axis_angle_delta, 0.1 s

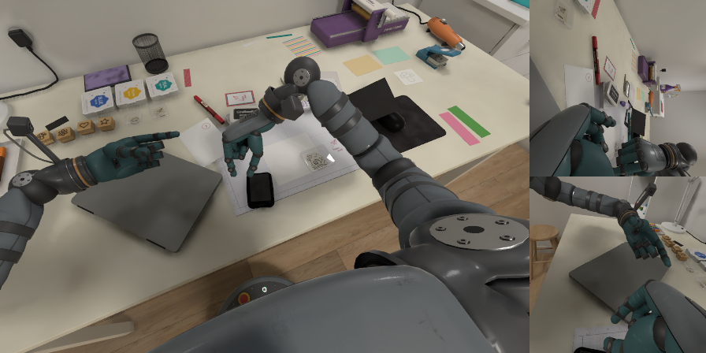R 369 -76 87, -38 22 -90, 45 89 3, 10, tips 15 29 125, 17 64 128, 7 43 70, -10 41 62, -22 40 56. L 451 58 154, -34 -91 24, -72 42 55, 70, tips 15 12 123, 16 -102 125, 6 -44 74, -10 -40 66, -22 -39 59. Camera 116 -25 498, 46 -19 -87, -38 -92 0

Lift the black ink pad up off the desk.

right position: 0.0 -0.4 -0.2; rotation: -0.31 -0.59 0.74 0.7; gripper: 5.4; thumb: 0.0 -3.0 0.0; index: -0.2 3.0 -0.2; middle: 0.0 0.0 0.5; ring: 0.0 -0.1 0.4; little: 0.0 0.0 0.2
left position: 0.0 0.0 0.0; thumb: 0.0 0.0 0.0; index: 0.0 -0.4 -0.2; middle: 0.0 0.0 -0.1; ring: 0.0 0.0 0.0; little: 0.0 0.0 0.0
